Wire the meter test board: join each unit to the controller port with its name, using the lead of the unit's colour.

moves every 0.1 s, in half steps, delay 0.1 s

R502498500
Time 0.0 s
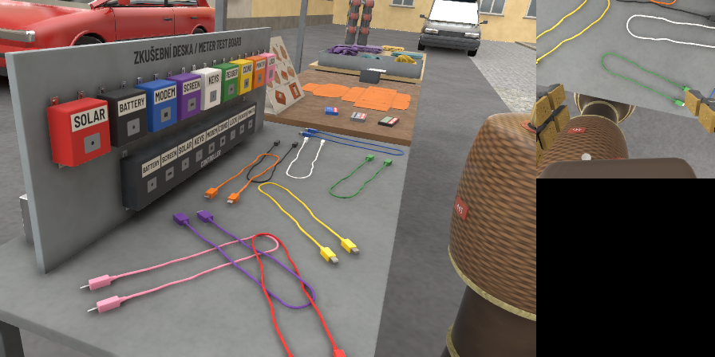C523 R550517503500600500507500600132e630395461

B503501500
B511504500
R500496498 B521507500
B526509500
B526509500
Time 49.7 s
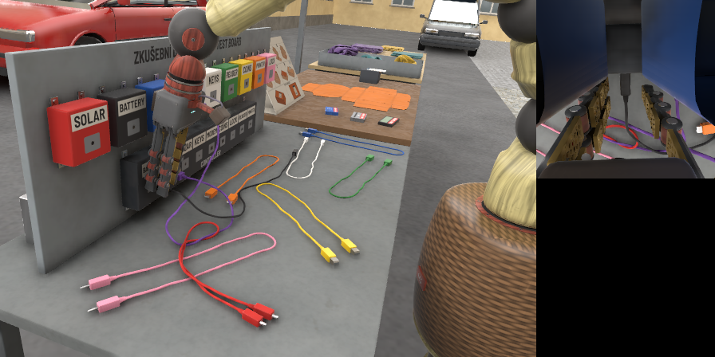C523 R458581438480598507534500594040e566465439

R554426503500520500500
R578420511500530500500
R594420523500538500500
R602428539500542498500
R601442555500544498500
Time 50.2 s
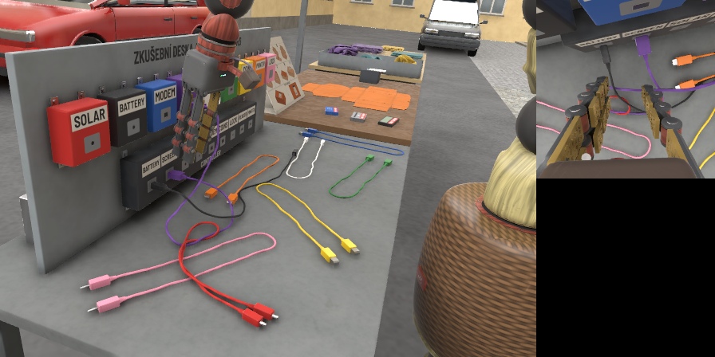C523 R474562440480597512553501584040e584451440

R599458573500544498500
R593472589500544496500
R585486599500544496500
R575496607502542498500
R567506613502540498500
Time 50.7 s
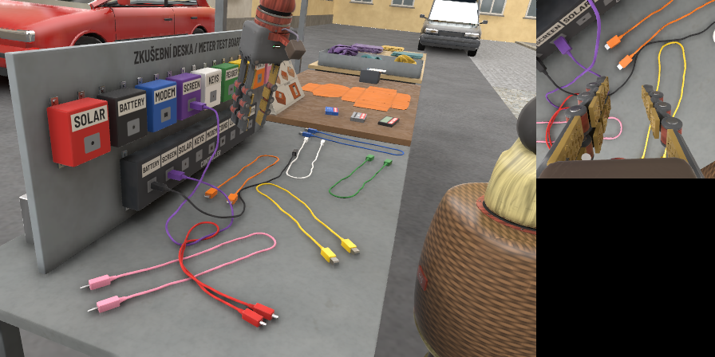C523 R499552460486597518582501557040e604441445

R559512619502538498500
R553518623500536498500
R547520623500534498500
R541522624502534498500
R537522624502532498500
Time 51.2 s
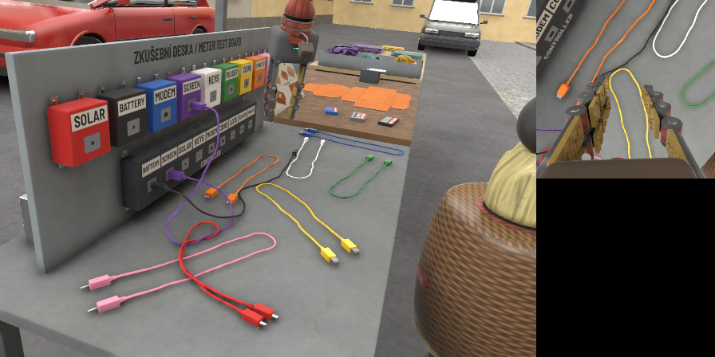C523 R514556490493598521596501526040e609441453

R533524624502532498500
R531526624502532500500
R529526626502532500500
R529524624502532500500
R525524614504530500500
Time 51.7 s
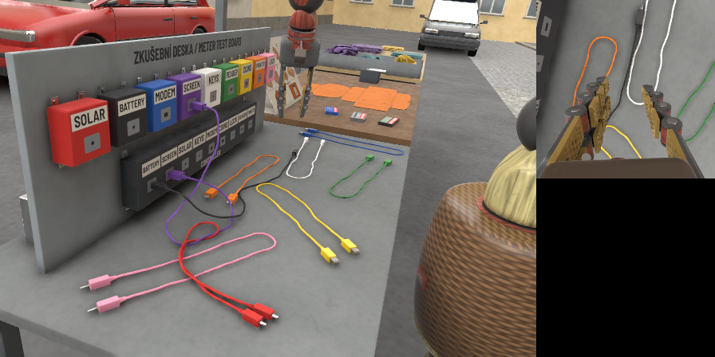C523 R522563523500598521600500497040e603445465

R521524600504528500500
R517526580502524498500
R513526560502520500500
R508524534502512500500
R504518512502506500500
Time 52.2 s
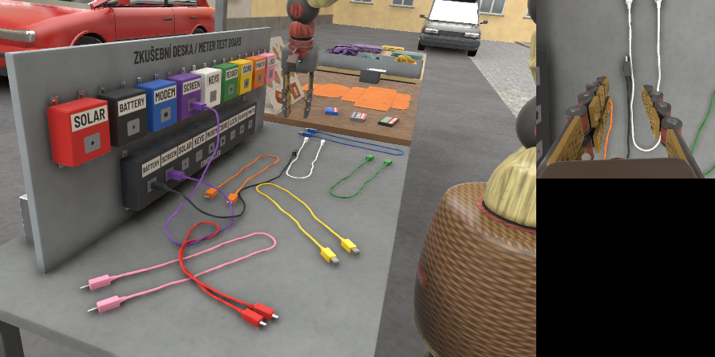C523 R527570548506598521596500473040e596451478

R502510502
hold
hold
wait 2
R502496496
hold
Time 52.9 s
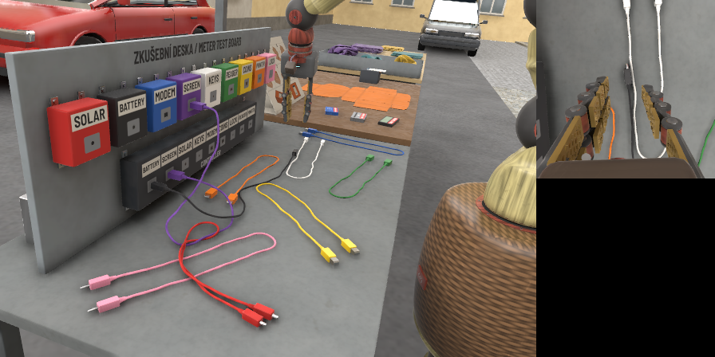C523 R528573550507597521596500470040e595453480

R502496496
hold
hold
R504500516494496502460
R506502534486494504500
R507504548482492506500
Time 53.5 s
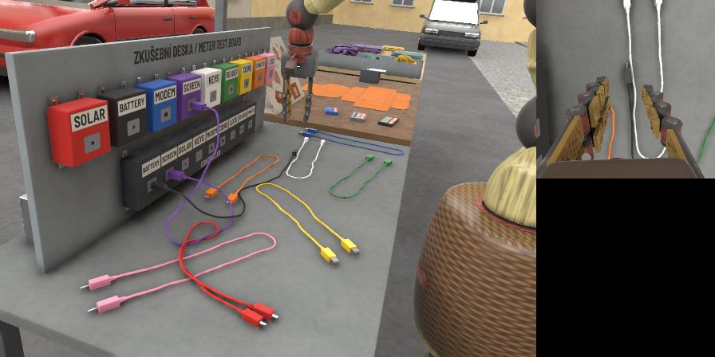C523 R528573550506598520596500472040e595453481

R507504550480492506500
R507506550480492506500
R507512546482492506500
R506528530488494504500
R502544510
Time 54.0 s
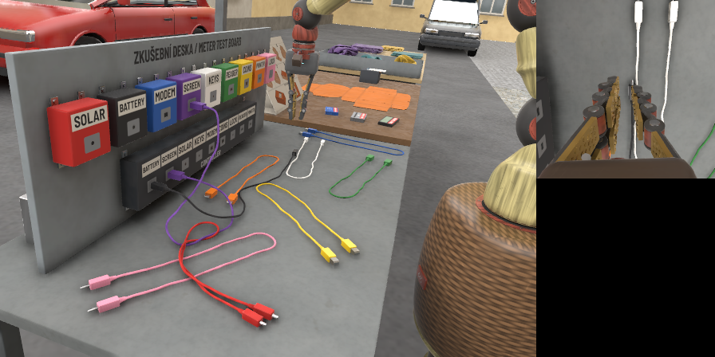C523 R529576564501600502598500479010e594459495

R502552498
R502552496
R502552496
R502552498
R506552498
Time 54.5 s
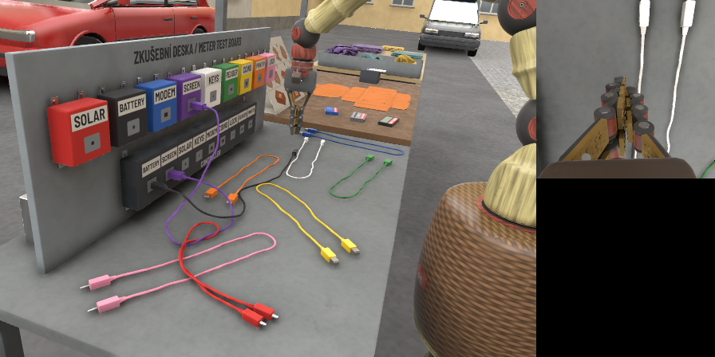C523 R529590565500600500598500480000e590466500

R510546496
R516526494
R520506492
R516496494
hold
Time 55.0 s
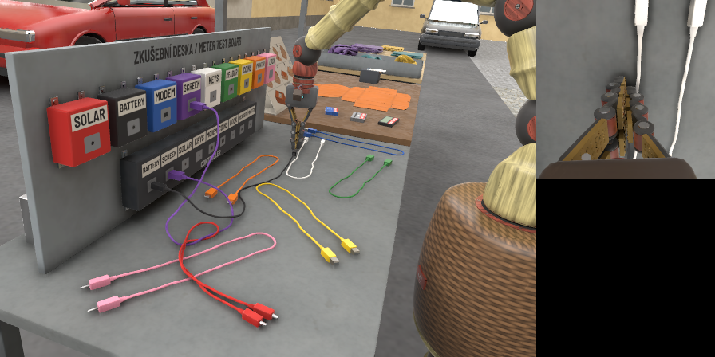C523 R532600565500600500598500480000e589469502

hold
hold
R502496498500500500520
hold
hold
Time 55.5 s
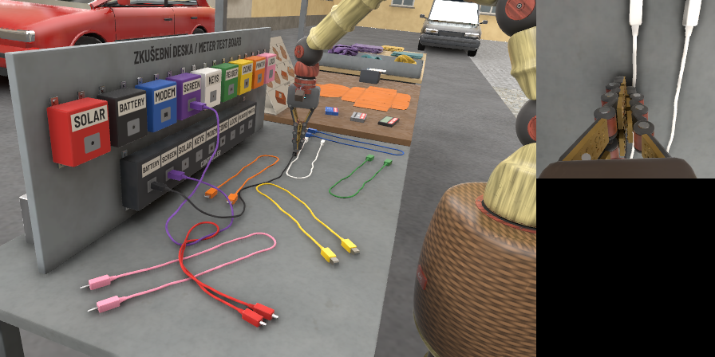C523 R533600565500600500598500480000e590469502

hold
hold
hold
hold
R502498498
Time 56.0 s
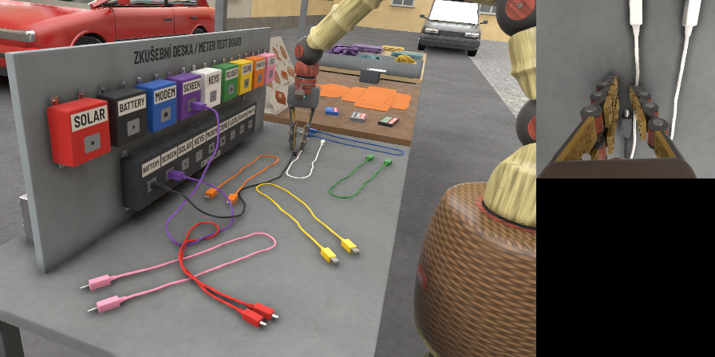C523 R533600565500600500598500480019e590469502

R502498498504500500500
R500496494524500494500
R498492488540500490500
R492492476534500494500
R492494470518500498500
